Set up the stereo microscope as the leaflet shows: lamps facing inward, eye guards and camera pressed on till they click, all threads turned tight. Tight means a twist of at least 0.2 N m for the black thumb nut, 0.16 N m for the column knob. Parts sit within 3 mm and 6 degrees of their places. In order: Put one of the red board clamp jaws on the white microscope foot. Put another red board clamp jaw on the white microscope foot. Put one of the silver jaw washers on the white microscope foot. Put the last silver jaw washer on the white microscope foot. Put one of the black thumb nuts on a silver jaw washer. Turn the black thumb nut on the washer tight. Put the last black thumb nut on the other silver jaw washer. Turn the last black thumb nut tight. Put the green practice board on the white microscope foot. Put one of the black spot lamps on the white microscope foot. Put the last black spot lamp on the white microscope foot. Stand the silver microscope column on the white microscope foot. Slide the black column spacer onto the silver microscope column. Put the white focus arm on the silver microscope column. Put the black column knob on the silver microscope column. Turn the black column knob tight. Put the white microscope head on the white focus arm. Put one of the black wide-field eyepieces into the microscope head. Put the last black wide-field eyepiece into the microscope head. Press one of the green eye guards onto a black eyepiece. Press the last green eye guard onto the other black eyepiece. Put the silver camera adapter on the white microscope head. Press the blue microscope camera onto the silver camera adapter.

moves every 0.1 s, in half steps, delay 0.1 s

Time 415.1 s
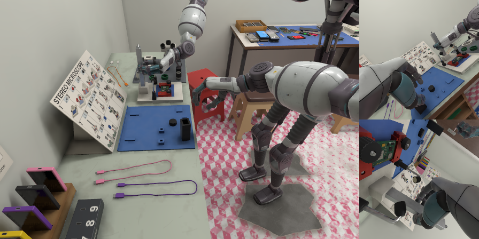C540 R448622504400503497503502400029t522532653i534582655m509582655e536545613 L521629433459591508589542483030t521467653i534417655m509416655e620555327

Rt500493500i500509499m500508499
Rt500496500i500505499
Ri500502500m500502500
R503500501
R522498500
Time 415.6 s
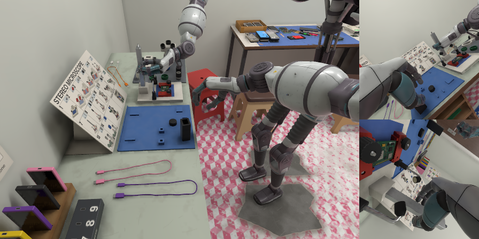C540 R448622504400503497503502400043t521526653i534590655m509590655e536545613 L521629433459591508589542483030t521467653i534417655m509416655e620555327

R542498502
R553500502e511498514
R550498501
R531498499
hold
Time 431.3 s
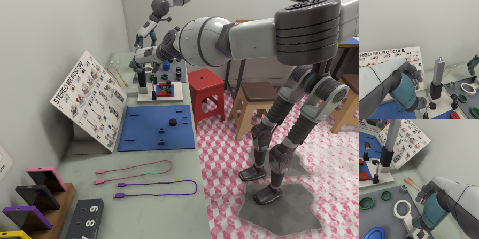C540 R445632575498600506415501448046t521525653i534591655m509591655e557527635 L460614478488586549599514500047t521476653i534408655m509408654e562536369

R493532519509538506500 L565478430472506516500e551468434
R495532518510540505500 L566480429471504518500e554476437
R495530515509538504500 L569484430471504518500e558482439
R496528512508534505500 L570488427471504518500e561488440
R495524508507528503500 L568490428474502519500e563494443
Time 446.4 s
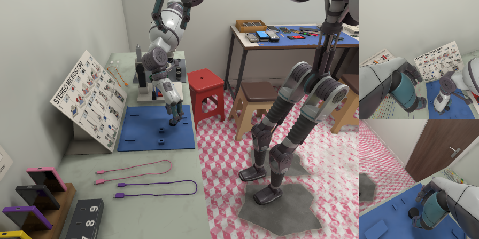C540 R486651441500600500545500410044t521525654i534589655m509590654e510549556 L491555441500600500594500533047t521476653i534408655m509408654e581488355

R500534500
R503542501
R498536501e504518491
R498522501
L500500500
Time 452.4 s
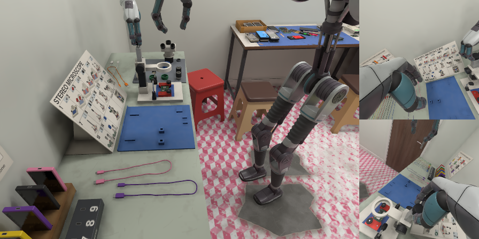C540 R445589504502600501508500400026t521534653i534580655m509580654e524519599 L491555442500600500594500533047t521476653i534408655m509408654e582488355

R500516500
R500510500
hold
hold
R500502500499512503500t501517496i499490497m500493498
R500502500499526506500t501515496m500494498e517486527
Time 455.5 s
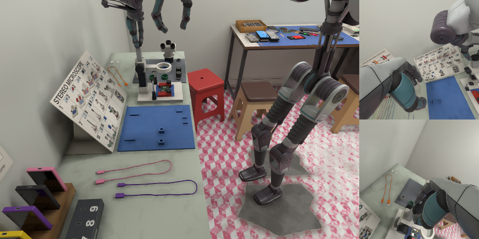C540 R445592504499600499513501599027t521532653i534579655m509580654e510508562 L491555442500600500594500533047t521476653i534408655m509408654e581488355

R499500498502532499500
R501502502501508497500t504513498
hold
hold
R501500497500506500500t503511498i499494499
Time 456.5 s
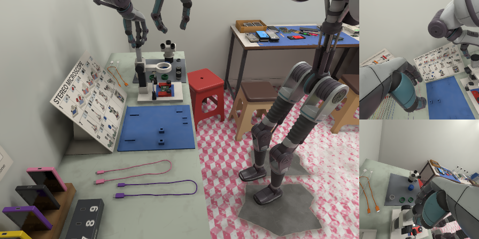C540 R445591504500600500546500589030t521531653i534581655m509581655e509507555 L491555442500600500594500533047t521476653i534408655m509408654e582488355

R500500500500434500500t500498500i500502500m500502500e510470527
R500500500500406500500t500495500i500506500m500506500
R503498501500390500500t500497500i499506500m500506500e521462567
R503500501500388500500t500499500
R503500501498388501500t500501500i500501500m500501500
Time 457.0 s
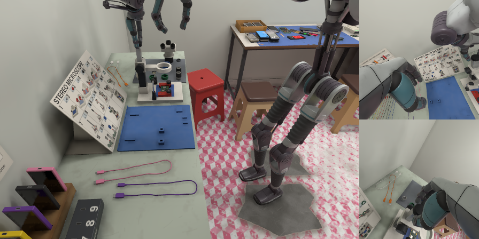C540 R445591504500600500484500599039t521527653i534586655m509586655e512500564 L491555441500600500594500533047t521476653i534408655m509408654e582488355

R501500502498388501500e537510614
R501500502498388501500
R501502502496390500500e549516614
R500498500496394500500
R501498502496398500500e550520594
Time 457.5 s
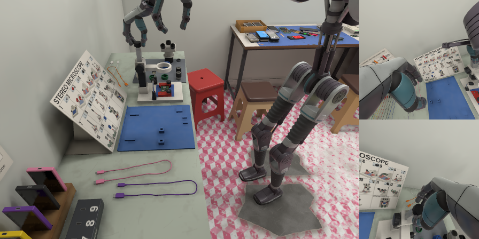C540 R445591504501600501407500538039t521528653i534587655m509588655e522501590 L491555442500600500594500533047t521476653i534408655m509408654e581488355

R501498502496408500500
R498498501496420500500e534512554
R498502501496428500500
R498500501496434500500
R499504503496440498500
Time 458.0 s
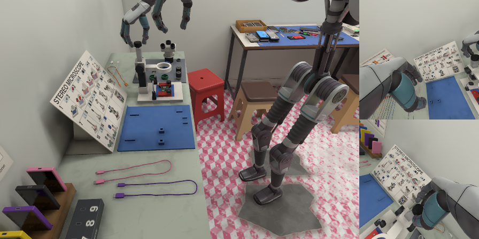C540 R446591504499600502409500459039t521528653i534587655m509588655e531504606 L491554442500600500594500533047t521476653i534408655m509408654e582487355

R498500501496444498500
R497498499497446499500
R497500499497444499500e494556506
R497500499497442499500e489578502
R498504501499440498500e486582493
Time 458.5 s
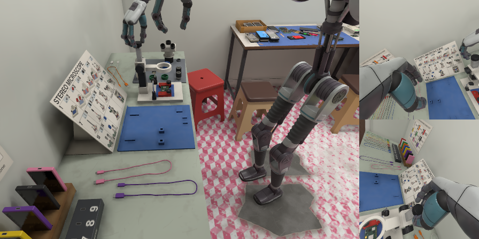C540 R445591504499600501447500415039t521528653i534587655m509588655e531516609 L491555441500600500594500533047t521476653i534408655m509408654e581488355

R498500501499436498500e480570480
R500500500498428497500
R500504500500420496500
R499500498501410497500
R499500498501400497500e445516402
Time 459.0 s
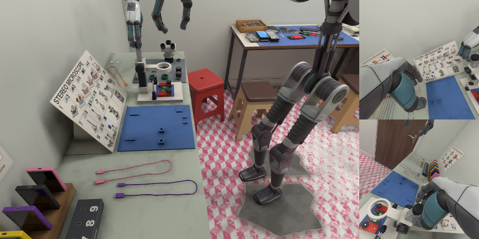C540 R445591505499600500502500400039t521528653i534587655m509588655e526527603 L491555442500600500594500533047t521476653i534408655m509408654e581488355

R501502497501392497500
R500500496503388498500e443496373
R500502496503408498500e456486390
R500498496503452498500
hold
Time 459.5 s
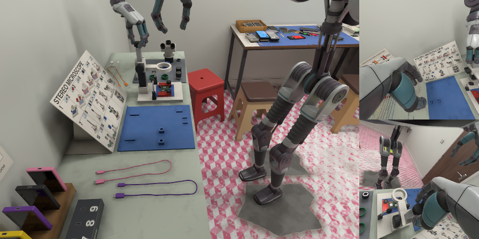C540 R445592504499600498583500444039t521528653i534587655m509588655e512528575 L490555441500600500594500533047t521476653i534408655m509408654e581488355

R503500505
hold
R500500500502500499500
Rt500502500i500498500m500498500
R499502498500494500500t500506500i500495500m500495500
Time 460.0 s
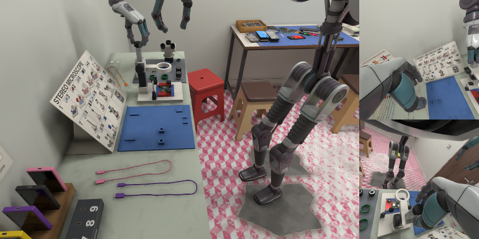C540 R446591505500600500584500446039t521528653i534587655m509588655e512528574 L491555442500600500594500533047t521476653i534408655m509408654e582488355

R500500500500490500500i500495500m500495500
R501500502500492500500t500505500i500495500m500495500
Rt500499500i500498500m500495500
Ri499500500m500495500
R500500500500502500500t500505499i499497499m500499499
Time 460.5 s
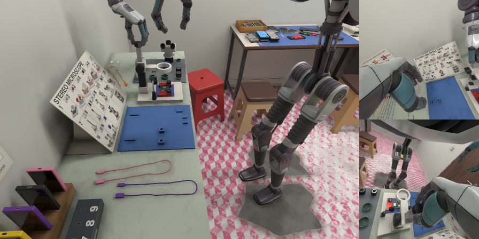C540 R446591504500600500587500450030t521531654i534582655m509581655e512528572 L491555442500600500594500533047t521476653i534408655m509408654e582488355

R500500500500516500500t501511498i499496499m500499499
R500500500500536500500t501508498i500497499m500500499
R501500502500566500500t501508498i500497499m500498499e525498569
R499500503500592500500i500496499m500497498
R499498503498606501500t502509498i499495499m500496498e553490613
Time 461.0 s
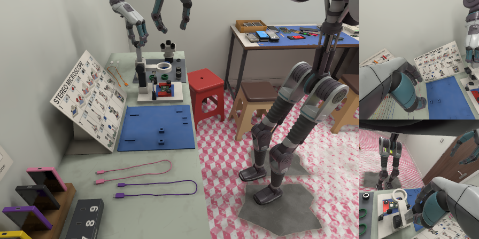C540 R445591504500600501564501423028t521533653i534582654m509581654e517528585 L491555441500600500594500533047t521476653i534408655m509408654e582488355

R501500502497608502500t502511498m500495499
R503498501497598502500t502512498i499494499m500495499e557482597
R502498499495586503500
R502498499495578503500
R500498500497570502500t503512497e534472545
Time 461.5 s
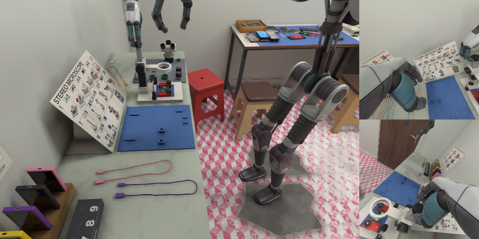C540 R445591505500600501489502401027t521534653i534581655m509581654e527525604 L491555442500600500594500533047t521476653i534408655m509408654e582488355

R500500500497564502500
R501500497499560503500
R502500499499560503500
R501500497501560502500
R501500497500562500500
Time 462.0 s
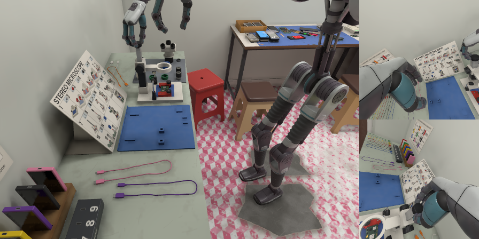C540 R446592505500600500431500428027t521534653i534581655m509581654e533518611 L491555442500600500594500533047t521476653i534408655m509408654e582488355

R501500497500562500500
R499500498499566503500
R499498498502574503500
R499498498501578502500e471490459
R498500497503590501500
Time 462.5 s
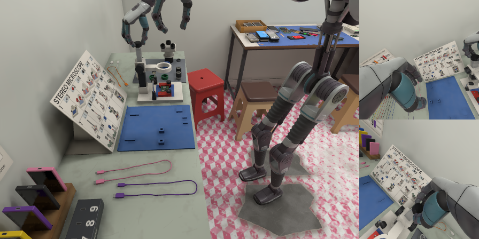C540 R446592505500600499402500482027t521534653i534581655m509581654e529516607 L491555442500600500594500533047t521476653i534408655m509408654e582488355

R500500496503602501500e448488419
R500500496503610501500
R499500498504612500500e444494393
R497500499504612500500
R499500498504612500500e453506390
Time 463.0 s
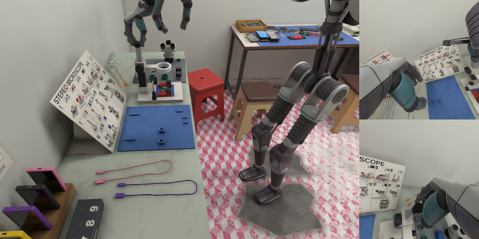C540 R446592504500600498421502562027t521534653i534581655m509581654e519515590 L491555441500600500594500533047t521476653i534408655m509408654e582488355

R499500498503612498500e459482388
R499500498505612497500e468448383
R499500498505612497500e479436385
R499498498503608498500e485460403
R498498501502574499500e490484440
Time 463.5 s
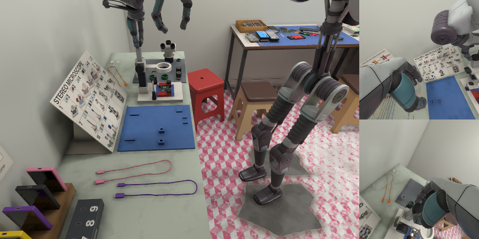C540 R446592504499600499511501599027t521534653i534581655m509581654e510508562 L491555441500600500594500533047t521476653i534408655m509408654e581488355

R499498503502532499500
R499498503
hold
Rt502510498
R500498500502506499500t501504499i499498499m500498499
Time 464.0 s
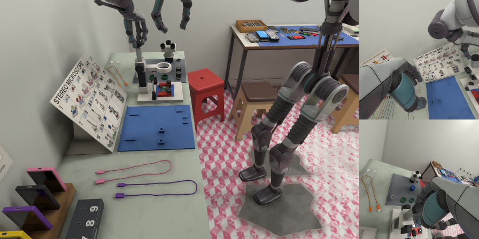C540 R446592504499600500543501590027t521534653i534581655m509581654e509506555 L491555442500600500594500533047t521476653i534408655m509408654e581488355

R500498500500510500500t500499500i500501500m500501500
R500500500500508500500
Ri500501500m500501500
R500500500500490500500t501500500i500501500m500501500
R500500500500472500500t501498500i500503500m500502500
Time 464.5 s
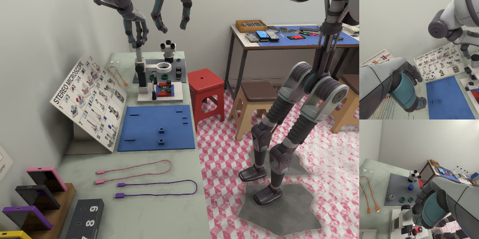C540 R446592504500600500548500588030t521532653i534583655m509582655e509507554 L491555442500600500594500533047t521476653i534408655m509408654e582488355

R500500500500440500500t501495500i500504500m500504500e509474525
R500500500500410500500
R501498502500392500500t500498500i500502500m500503500e521460563
R503498501500388500500t500501500
R503498501498388501500
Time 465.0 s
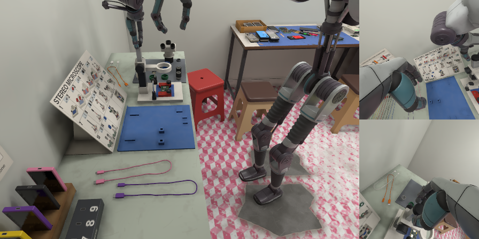C540 R445592504500600500488500599039t522527653i534587655m509587655e512500563 L491555441500600500594500533047t521476653i534408655m509408654e581488355

R503500501498388501500e537504609
R501500502498388501500
R498502501498388501500
R500500500496392500500e551520610
R501500502496396500500e551520598
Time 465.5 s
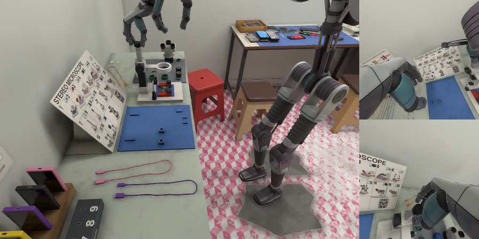C540 R445592504501600502409500542038t522529653i534587655m509587655e521500589 L491555442500600500594500533047t521476653i534408655m509408654e582488355

R501498502496406500500
R500498500496418500500e537512557
R500500500496428500500
R500500500496432500500
R499504503496438498500
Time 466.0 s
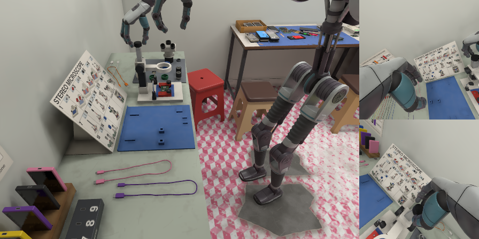C540 R446591504500600501408500462038t522529653i534587655m509587655e531503606 L491554442500600500594500533047t521476653i534408655m509408654e582487355

R497500502497444499500
R496498500497446499500
R499500498497444499500e496554509
R499498498497442499500e492574505
R499502503499440498500e488578496
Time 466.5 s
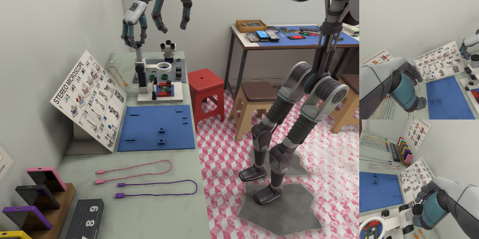C540 R446591504499600501444500417038t522529653i534587655m509587655e531515609 L491555441500600500594500533047t521476653i534408655m509408654e581488355

R497498502499440498500e482570483
R498500501499434498500
R500506500499424498500
R498500497499416498500
R498500497501406497500
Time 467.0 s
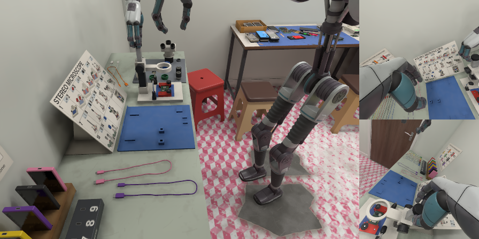C540 R446592505498600500496500400038t522529653i534587655m509587655e527527604 L491555442500600500594500533047t521476653i534408655m509408654e581488355

R501502497502396496500e442510390
R501500497503390498500
R500498496503396498500e449486379
R501502497503434498500
R501498497503474498500
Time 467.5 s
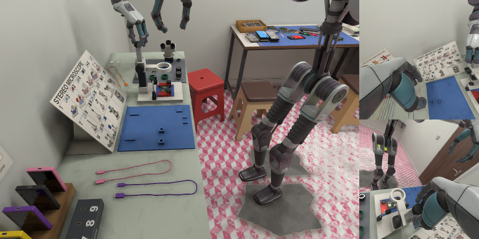C540 R445592505499600498577500437038t522529653i534587655m509587655e514529579 L491555442500600500594500533047t521476653i534408655m509408654e582488355

hold
hold
hold
hold
hold
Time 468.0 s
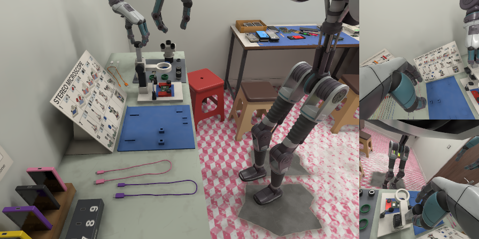C540 R446591505499600499584500446038t522529653i534587655m509587655e512528574 L491555442500600500594500533047t521476653i534408655m509408654e582488355

R501502497
hold
R500500500
hold
hold
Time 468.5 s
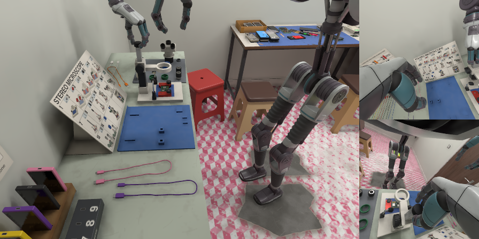C540 R446592504500600500584500446038t522529653i534587655m509587655e512529574 L491555442500600500594500533047t521476653i534408655m509408654e582488355

R500500500500494500500t499504500i500496500m500496500
R500500500500490500500t499505500i500494500m500495500
R500500500500492500500t500505500i500494500m500495500
Rt500499500i500494500m500495500
Ri500499500m500495500
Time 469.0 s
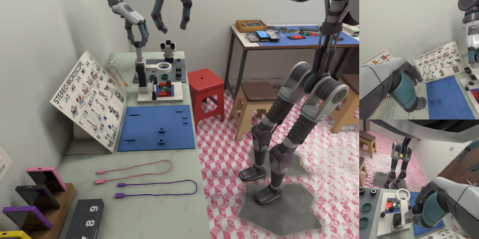C540 R446592504500600499587500450030t522532654i534582655m509583655e512529573 L491555441500600500594500533047t521476653i534408655m509408654e581488355

R500500500500502500500t500502499i499498499m500499499
R498500501500518500500t500509498i499498499m500499499
R498500501500538500500t501512498i499496499m500498499e512498537
R501500502500568500500i500495499
R501500502500596500500t502510498m499496498e542494603
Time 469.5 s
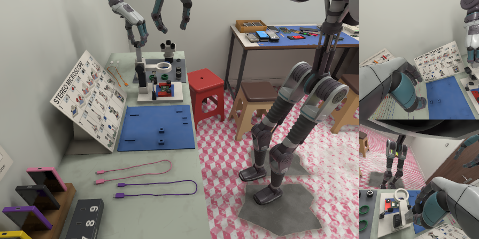C540 R445592504500600500575500434028t521533653i534581655m509581655e514528580 L491555441500600500594500533047t521476653i534408655m509408654e582488355

R502500503498608501500t502511498i499494499m499494498
R501500502497606502500t502512497e558486610
R500500500497596502500
R500500500497584502500i499494498
R500500500497576502500e542476559
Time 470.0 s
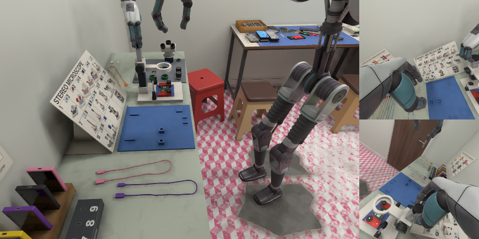C540 R445592504501600502494502400027t521533653i534580655m509581654e527525604 L491555442500600500594500533047t521476653i534408655m509408654e582488355

R500500500497570502500
R500498500497564502500
R502500499498560504500e518470521
R502500499499560503500
R502500499500560500500
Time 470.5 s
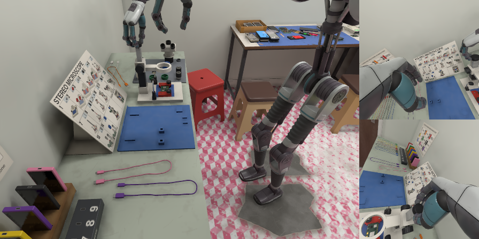C540 R445592504500600500443500418027t521533653i534580654m509581654e532519610 L491555442500600500594500533047t521476653i534408655m509408654e582488355

R500500500500560500500e501496502
R499500498501560502500
R499500498501566502500
R499500498501572502500
R499500498501578502500e472490461
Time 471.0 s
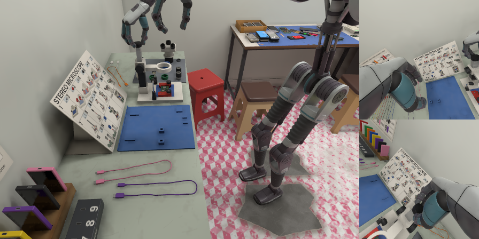C540 R446592504501600499405500468027t521533653i534580654m509581654e531517609 L491555442500600500594500533047t521476653i534408655m509408654e581488355

R499500498503590501500
R499500498503604501500e448488419
R499500498503610501500
R499500498504612500500e444496393
R499500498506612498500
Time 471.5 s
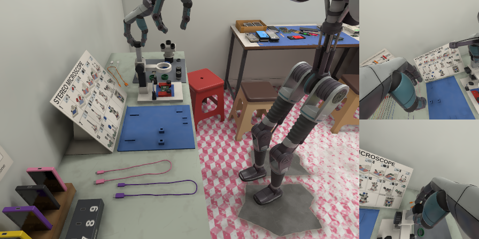C540 R446592504500600497410501545027t521533653i534580654m509581654e522515595 L491555441500600500594500533047t521476653i534408655m509408654e581488355

R499500498506612498500e453506390
R501500497503610498500e461482387
R501500497503610498500e472448385
R500500500503612498500e478444388
R500500500503610498500e483470406
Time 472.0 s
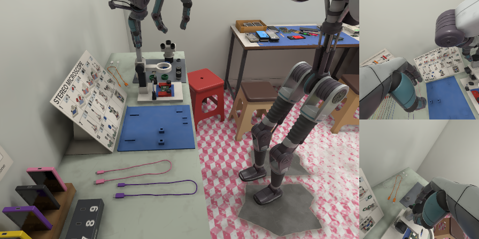C540 R446592504499600498501502600027t521533653i534579654m509581654e510508562 L491554442500600500594500533047t521476653i534408655m509408654e582487355

R499498498503576498500
hold
R498498501501506497500
hold
hold
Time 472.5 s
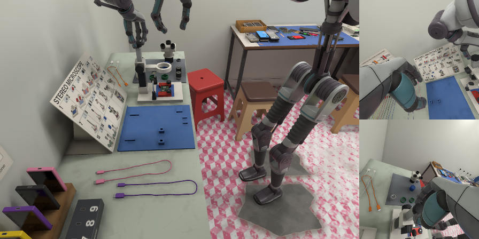C540 R445592504500600500543500590027t521533653i534580654m509581654e509508555 L490555442500600500594500533047t521476653i534408655m509408654e581488355

Rt503512498
hold
hold
R501496502
hold
